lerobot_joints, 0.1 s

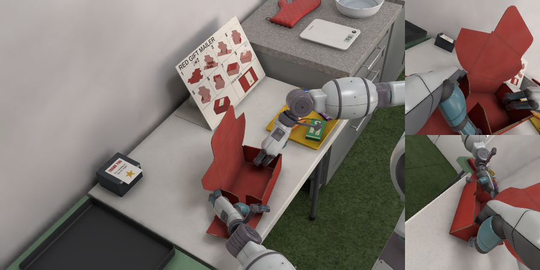R joints 35 39 -43 101 64 -53 -61, 613 -108 36, 34 2 -94, 4 100 4, 4, tips 17 43 153, 27 64 151, 5 70 152. L joints 16 35 -30 98 74 -20 28, 601 80 38, 8 -89 -46, -99 -10 2, 119, tips 22 45 129, 30 -141 147, 6 -136 151. Torso joints 539. Base. Camera 22 942 1338, 46 -55 -69, -81 -58 -8
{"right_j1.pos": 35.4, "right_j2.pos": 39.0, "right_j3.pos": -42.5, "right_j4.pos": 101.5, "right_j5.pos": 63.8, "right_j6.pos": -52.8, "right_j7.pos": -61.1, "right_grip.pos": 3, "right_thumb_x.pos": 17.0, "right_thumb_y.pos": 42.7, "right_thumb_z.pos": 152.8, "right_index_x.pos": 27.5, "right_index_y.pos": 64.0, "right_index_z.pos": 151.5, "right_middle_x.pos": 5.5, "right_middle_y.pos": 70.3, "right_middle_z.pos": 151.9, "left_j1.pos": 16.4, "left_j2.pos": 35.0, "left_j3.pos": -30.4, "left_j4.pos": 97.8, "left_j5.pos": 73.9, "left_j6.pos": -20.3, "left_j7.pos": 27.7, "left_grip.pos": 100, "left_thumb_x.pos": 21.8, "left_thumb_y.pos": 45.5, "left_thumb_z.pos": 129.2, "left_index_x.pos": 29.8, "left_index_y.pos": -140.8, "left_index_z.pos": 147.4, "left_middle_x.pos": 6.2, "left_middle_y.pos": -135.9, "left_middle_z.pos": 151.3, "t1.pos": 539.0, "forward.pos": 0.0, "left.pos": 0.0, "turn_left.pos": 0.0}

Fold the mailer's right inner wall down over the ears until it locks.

{"right_j1.pos": 35.4, "right_j2.pos": 38.7, "right_j3.pos": -42.7, "right_j4.pos": 101.8, "right_j5.pos": 63.9, "right_j6.pos": -52.8, "right_j7.pos": -61.0, "right_grip.pos": 0, "right_thumb_x.pos": 25.8, "right_thumb_y.pos": 79.4, "right_thumb_z.pos": 136.8, "right_index_x.pos": 28.7, "right_index_y.pos": 49.9, "right_index_z.pos": 144.4, "right_middle_x.pos": 6.0, "right_middle_y.pos": 63.6, "right_middle_z.pos": 148.9, "left_j1.pos": 15.2, "left_j2.pos": 33.1, "left_j3.pos": -29.3, "left_j4.pos": 98.0, "left_j5.pos": 68.5, "left_j6.pos": -19.0, "left_j7.pos": 30.8, "left_grip.pos": 100, "left_thumb_x.pos": 21.8, "left_thumb_y.pos": 33.3, "left_thumb_z.pos": 138.9, "left_index_x.pos": 29.8, "left_index_y.pos": -133.0, "left_index_z.pos": 150.7, "left_middle_x.pos": 6.2, "left_middle_y.pos": -135.9, "left_middle_z.pos": 150.3, "t1.pos": 538.7, "forward.pos": 0.0, "left.pos": 0.0, "turn_left.pos": 0.0}
